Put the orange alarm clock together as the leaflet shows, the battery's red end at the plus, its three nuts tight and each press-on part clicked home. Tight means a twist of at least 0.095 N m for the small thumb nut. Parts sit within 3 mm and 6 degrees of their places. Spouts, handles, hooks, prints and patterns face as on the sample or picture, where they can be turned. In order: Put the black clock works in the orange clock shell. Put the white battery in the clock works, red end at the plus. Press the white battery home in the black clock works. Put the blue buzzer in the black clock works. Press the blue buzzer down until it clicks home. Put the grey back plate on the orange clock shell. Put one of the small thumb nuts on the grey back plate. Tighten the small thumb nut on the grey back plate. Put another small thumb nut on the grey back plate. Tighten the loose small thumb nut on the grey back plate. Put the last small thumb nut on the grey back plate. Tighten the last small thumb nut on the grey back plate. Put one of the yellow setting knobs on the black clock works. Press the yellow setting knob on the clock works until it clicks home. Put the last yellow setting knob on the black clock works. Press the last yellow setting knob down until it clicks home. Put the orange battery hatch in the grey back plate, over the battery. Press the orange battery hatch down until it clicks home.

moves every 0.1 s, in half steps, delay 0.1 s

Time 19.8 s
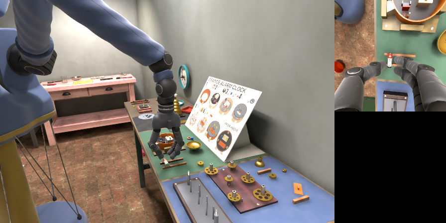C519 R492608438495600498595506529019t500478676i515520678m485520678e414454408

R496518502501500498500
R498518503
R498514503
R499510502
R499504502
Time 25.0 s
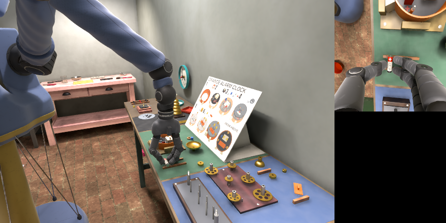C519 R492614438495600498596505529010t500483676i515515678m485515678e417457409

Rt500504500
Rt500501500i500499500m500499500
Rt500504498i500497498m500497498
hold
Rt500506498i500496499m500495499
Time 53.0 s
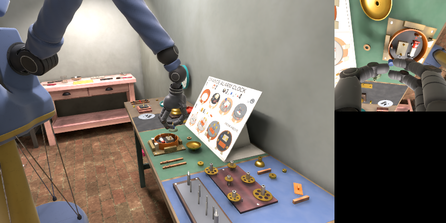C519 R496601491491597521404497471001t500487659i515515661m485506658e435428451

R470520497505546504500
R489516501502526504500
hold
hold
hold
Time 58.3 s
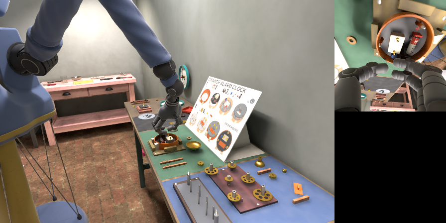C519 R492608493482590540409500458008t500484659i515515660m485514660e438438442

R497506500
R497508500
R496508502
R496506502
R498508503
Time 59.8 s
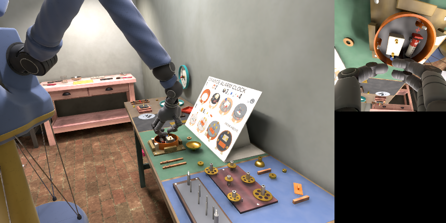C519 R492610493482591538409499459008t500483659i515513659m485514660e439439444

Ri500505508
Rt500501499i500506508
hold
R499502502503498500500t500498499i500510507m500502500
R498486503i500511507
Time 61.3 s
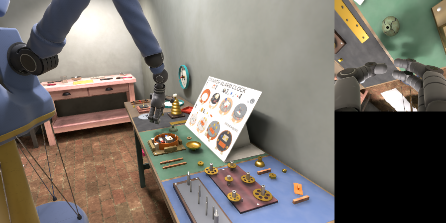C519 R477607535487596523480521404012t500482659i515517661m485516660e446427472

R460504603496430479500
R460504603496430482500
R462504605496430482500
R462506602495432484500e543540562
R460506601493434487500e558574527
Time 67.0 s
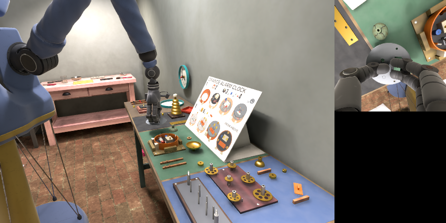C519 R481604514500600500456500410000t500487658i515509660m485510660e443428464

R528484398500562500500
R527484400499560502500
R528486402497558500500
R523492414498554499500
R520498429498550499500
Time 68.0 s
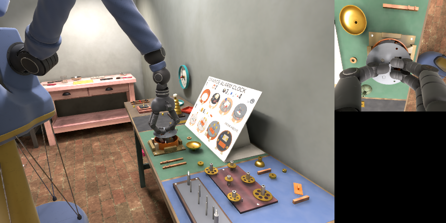C519 R490604482499600500405499469000t500487658i515509660m485510660e433429447

hold
hold
R501502493
R504506485499502502500
R503510490
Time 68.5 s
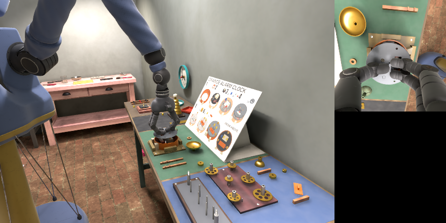C519 R491605480499600499405499470000t500487658i515509660m485510660e434429447

R500510497499502502500
R498506499
hold
R497496500
hold
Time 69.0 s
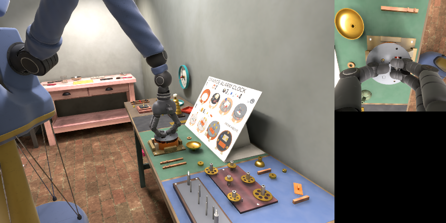C519 R491607480498600499404498471000t500487658i515509660m485510660e435431448

Rm500494497
R498500499
R497502500
R499504502
R499504502
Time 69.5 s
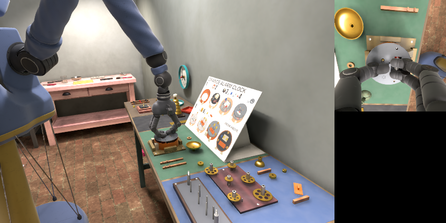C519 R491608480498600499404498471000t500487658i515509660m485509660e436431448

R497502500
R497502500
R499504502
R500504500
R500504500
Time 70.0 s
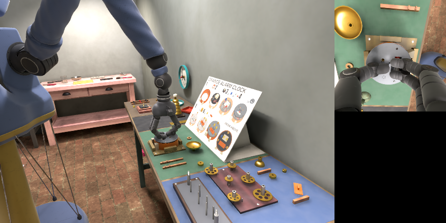C519 R491610480498600499404498471000t500487658i515509660m485509660e437432448

R497504500
R497504500
R497496500
hold
R499498502
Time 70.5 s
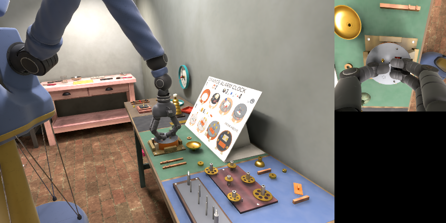C519 R491611480498600499404498471000t500487658i515509660m485509660e437433448

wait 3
Rt500505498m500495497
Rt500503499i500498499m500497499
Rt500499500i500501500m500501500
Rt500498500i500502500m500502500
Rt500497500i500503500m500503500
Rt500496500i500504500m500504500
Rt500496500
hold
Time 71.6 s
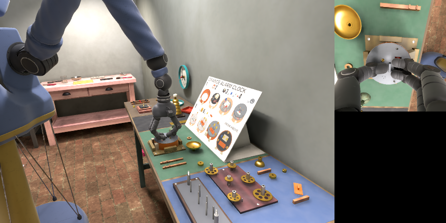C519 R491611480498600499404498471009t500483658i515514660m485514660e437433448

Rt500497500
hold
hold
R499486502
R498470506
R500464526t500502501i500502500m500502500
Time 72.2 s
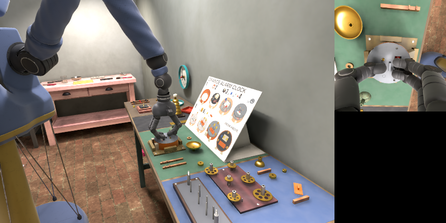C519 R491608480498600499404498471012t500480658i515514660m485514660e436431448

R504468554
R510476579
R514484597i500501500
R518488607
R520490612
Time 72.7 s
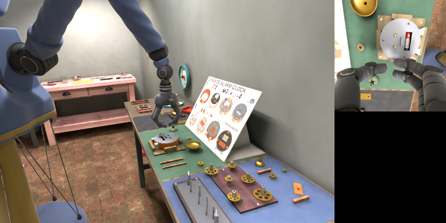C519 R495602506498600498404498471012t500482659i515516660m485516660e441432455

R525490608
R532492606
R538494605
R544496600
R552496599
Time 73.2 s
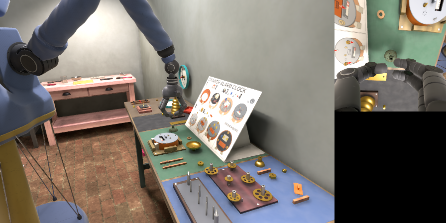C519 R506601535498600498404497471012t500482659i515517660m485516660e454441468

R558498595
R563502589501502498500
R567506580501506498500
R567510570502524497500
R565512560502548494500
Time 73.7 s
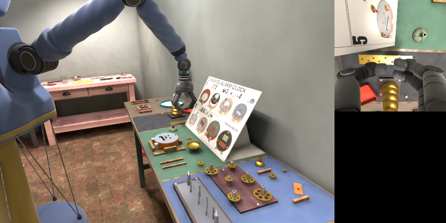C519 R525604559498600499401498484012t500482659i515517660m485516660e468457482

R562512551503564492500
R562514548505574494500
R558514543505572494500
R553514536505564496500
R545514533505558496500
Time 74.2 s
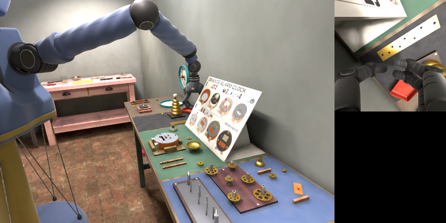C519 R540608570502600502410501543012t500482659i515517660m485516660e477479487

R538512527504548495500
R530512520504538495500e516554522
R525512520504534498500e512538527
R524514518504528498500e507510536
R516518515502514497500
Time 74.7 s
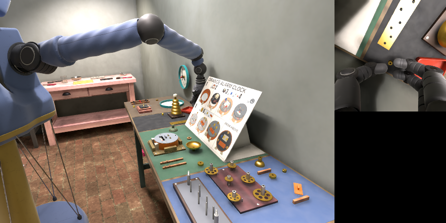C519 R550613577505600504432500573012t500482659i515517660m485516660e480488493

R508518509501504498500
R503508502
R500498500
hold
hold
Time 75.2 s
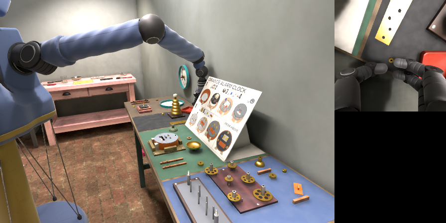C519 R552616579505600505433500574012t500482659i515517660m485516660e480489496

hold
hold
R495494496
R494494495
hold
hold
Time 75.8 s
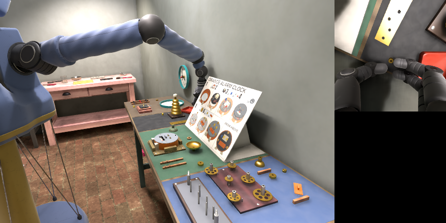C519 R551616578505600505433500574012t500482659i515517660m485516660e480489495

hold
R497498498
R497502498
R497504498
R496506499
R496506499
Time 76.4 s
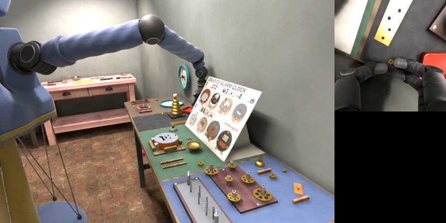C519 R551618579505600505433500574012t500482659i515517660m485516660e480489496

R497504498
R497504498
R497506498
R497506498
R497504498
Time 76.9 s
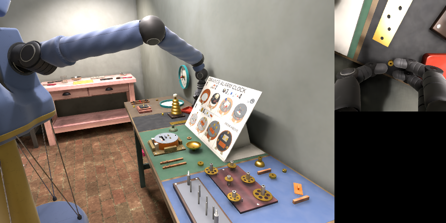C519 R551621579505600505433500574012t500482659i515517660m485516660e481490497

R497504498
R497504498
hold
R497496498
hold
hold
Ri500501501
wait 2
R497492498500498500500t500503500i500498501m500497500
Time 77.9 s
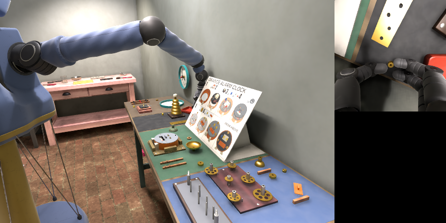C519 R552622579505600505433500574012t500482659i515516660m485516660e481490498

R497490498500496500500t500505500i500496500m500495500
Rt500505500i500495500m500495500
Rt500504500i500494500m500495500
Rt500499500i500499500m500495500
Rt500500499i500498499m500499500
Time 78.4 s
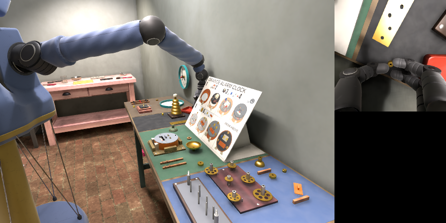C519 R551621579505600505432500573004t500485660i515514662m485510660e481490498

Rt500502498i500497498m500500499
Rt500505497i500496497m500499498
Rt500506497i500495497m500497498
hold
R495492496i500493497
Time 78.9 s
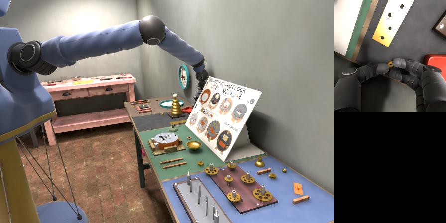C519 R552621579505600505432500573003t500486659i515515661m485507658e481490498

R495476496
R492458494500496500500t500506497
R483456489498484499500m500499500e498502480
R477464484498474499500e496494482
R473470479497470500500e491460493
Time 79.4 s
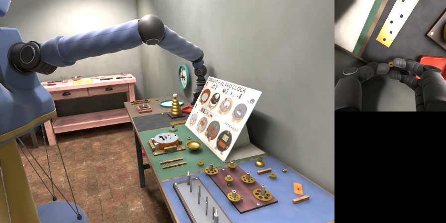C519 R549614577505600505424501565002t500487659i515515662m485506658e480489492

R472468478497466500500e486434505
R462468471496460499500e482426501
R453468463496454499500e480436487
R448470460497450500500e479446478
R438472449497436500500e473436476
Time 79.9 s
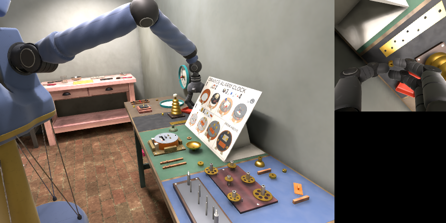C519 R538606569504600503404503529001t500487659i515515662m485506658e473468487

R424470438496420502500t500505497i500491495e463418479
R421470429496410502500
R427474421496406502500
R439478412496404502500
R453484408496404502500
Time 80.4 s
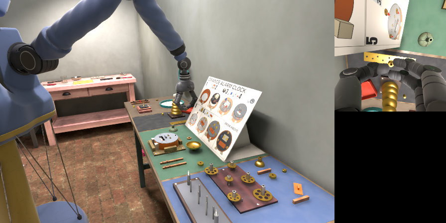C519 R518599545501600501421501439001t500487659i515515662m485506658e460442481

R469492403496406505500
R483496401496410505500
R486498398498410503500
R481498397499410504500
R476496398499412504500
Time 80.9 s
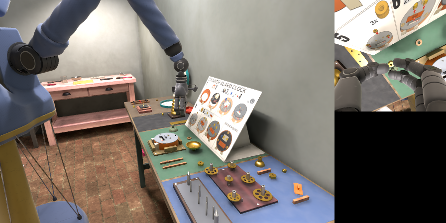C519 R513599520497600498488498401001t500487659i515515662m485506658e450427483

R471496394499412504500
R465498395499416504500
R463498398501422506500
R464500403501434506500
R468506414500454503500e502498514
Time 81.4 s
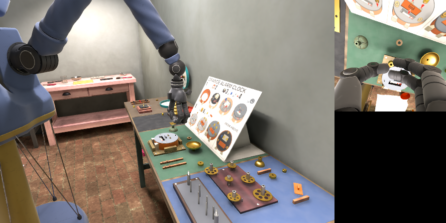C519 R504599492495600496560500420001t500487659i515515662m485506658e443419487

R476510433499472502500e510506520
R485518458e520518510
R490518477e521522499
R495508491e515516497
Re508510499
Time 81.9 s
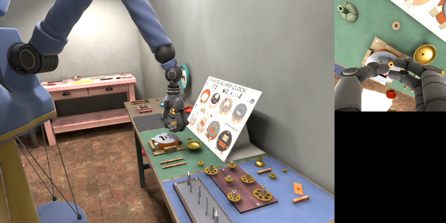C519 R500604481494600495569500428001t500487659i515515662m485506658e445420489

hold
hold
hold
hold
R500498500
R500498500
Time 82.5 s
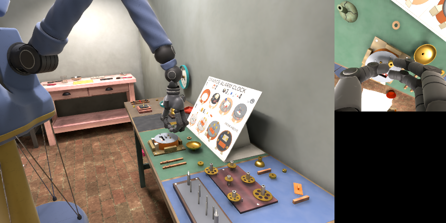C519 R500603481494600495569500428001t500487659i515515662m485506658e445420489

hold
R498498499501498498500
hold
R497498500
R499504504498500496500
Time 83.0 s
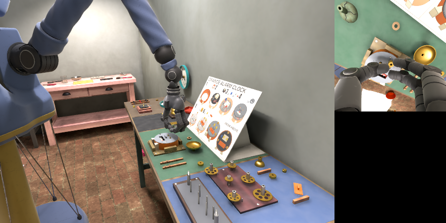C519 R501604481495600495570500428001t500487659i515515662m485506658e445420489

R501510506495500494500t500504498
R501514506493500492500
R499516504495502494500
R497514500496500495500
R497510498500500497500
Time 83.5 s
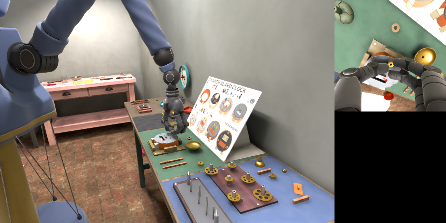C519 R501608483500600491569493428002t500486659i515515661m485506658e447422491

hold
hold
hold
hold
hold
hold
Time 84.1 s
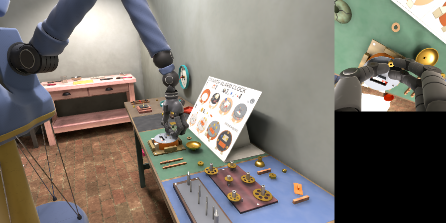C519 R501609483501600491569493428001t500486659i515515661m485506658e448423491

hold
R497498500503544500500
R496500502507588501500
R496500505507600501500t500505498i500490494
R498498506506602502500
R499498507503600502500
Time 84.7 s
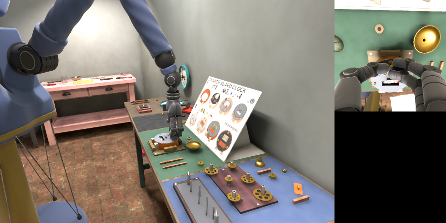C519 R501609484496600497504497400001t500486659i515515661m485506658e446426477

R499498507500598500500
R499498507496598499500
R502500507493598499500
R504500505493598499500
R505498504496596499500
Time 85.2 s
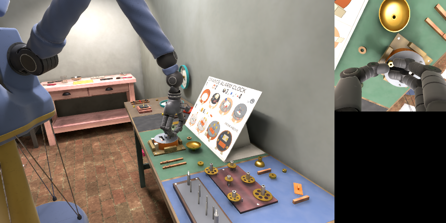C519 R502609485495600498421495439001t500486659i515515661m485506658e445431463

R506500502496596499500
R504500501496598499500
R504498501494598501500
R506498499494598501500
R504498498496596499500
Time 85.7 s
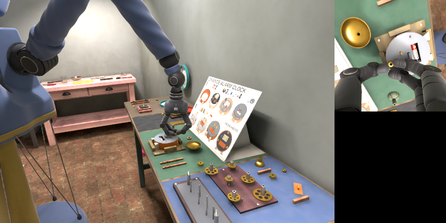C519 R504609485494600499404495529001t500487659i515515661m485506658e443438452

R504498495494596498500
R504500495494598501500
R504498495494598501500
R502498494494598501500
R501498493496598499500
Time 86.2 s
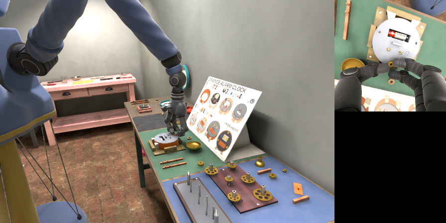C519 R505609484494600499467499594001t500487659i515515661m485506658e442445441

R499498494494598498500
R498498493493596499500e501542466
R496498495494596501500
R495498494496598499500
R494498495496596499500
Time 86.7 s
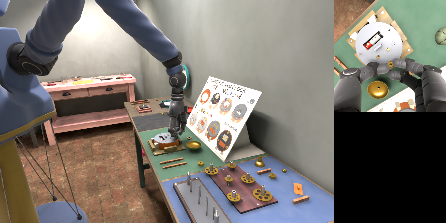C519 R505609482495600499557503582001t500486660i515514661m485506658e439453431

R492498497494596501500
R491498498494598501500
R491498498496598499500
R492498501496594499500
R492498501494580501500
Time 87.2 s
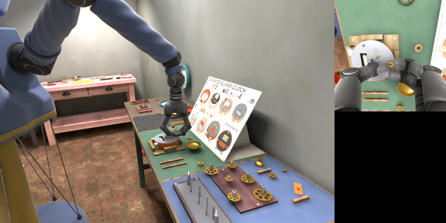C519 R503609481495600500600505503001t500486660i515514661m485506658e436461423

R494498501497544500500
R498498503498514499500
hold
hold
R497498500500496503500t500504498i500494497
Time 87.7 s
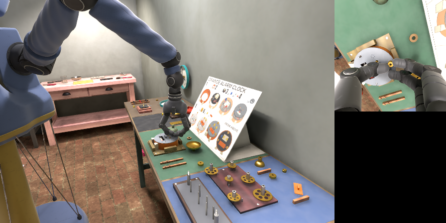C519 R502609481496600499598504482001t500486660i515514661m485506658e436462422

R498498499500488503500t500501500i500498500
R501498498502456501500t500499500i500501500m500501500
R503498500503422500500t500497500i500503500m500503500
R504498501506408499500t500496500i500504500m500504500
R505498504504404501500t500495500i500505500m500505500e516484528
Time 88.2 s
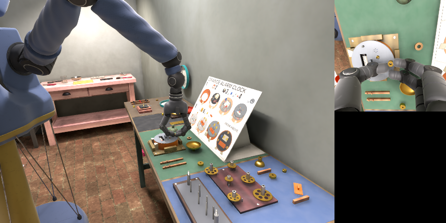C519 R503609481494600499594506533006t500484660i515517661m485508658e438458426

R505498504504402501500i500503500m500507501
R505498504506404499500t500499499i500499499m500506501
R504496505506404499500
R502496507504404501500t500501499m500503501
R501498508504404501500
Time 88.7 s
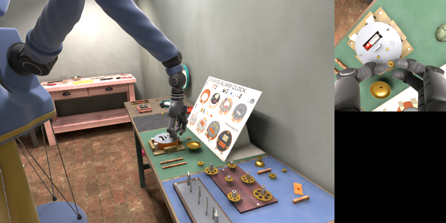C519 R505609482495600498529503596013t500481659i515517660m485515659e441450435

R499498507506402499500
R498496506506402499500
R496496505506404499500
R495496506504404501500
R494496505504404501500
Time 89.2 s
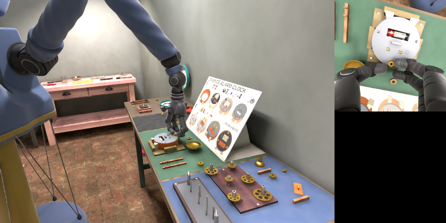C519 R505609484495600498439499580013t500482659i515517660m485516660e443442445

R494498505507402501500e511488529
R492498504507404501500
R492496501506404499500
R492496501506402499500
R492496501506404499500
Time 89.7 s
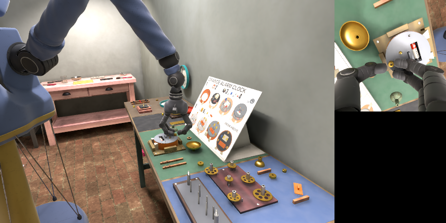C519 R503609485495600499400495497013t500482659i515517660m485516660e444435455

R492496501506404499500
R491496498506404499500
R491496495504404501500
R492498494504404501500
R494498495507402501500
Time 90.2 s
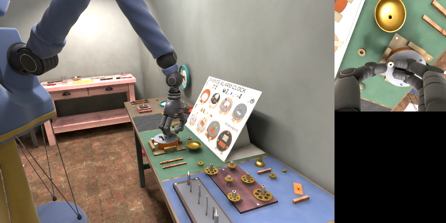C519 R501609485495600499451497413013t500482659i515517660m485516660e445429467

R495496494507404501500
R496496492506404499500
R499496492506402499500
R499496492504404501500e517502541
R499496492504404501500
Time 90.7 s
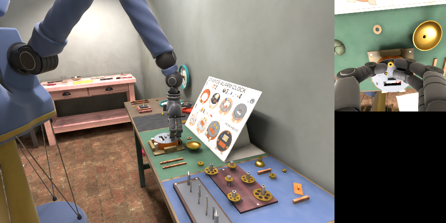C519 R501609483494600499532501405013t500482659i515517660m485516660e447425480

R501498493506410499500
R499498494504446501500
R498496499502482501500
hold
hold
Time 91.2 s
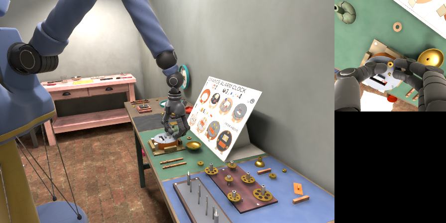C519 R501609482494600499570504428013t500482659i515517660m485516660e448425486

R496498499501504498500t500504500i500496500m500496501
R496498499500506497500t500505500i500495500
R496498499498508499500t500505500i500495500m500495500
R496498499500508500500t500504500i500499500m500494500
R496498499500508500500t500499500m500494500
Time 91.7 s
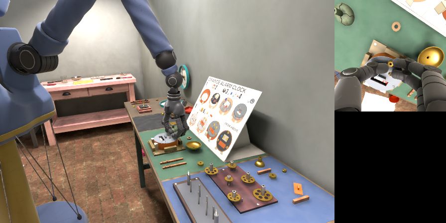C519 R501609482495600499565503424004t500486659i515515661m485510660e448424485

R497498500500514500500t500500499m500500499
R496498502498544499500t500502497i500496498m500500498
R494498505496578499500t500504497i500495498m500499498
R495498506493594499500t500505498i500495498
R497498508494596498500t500505498
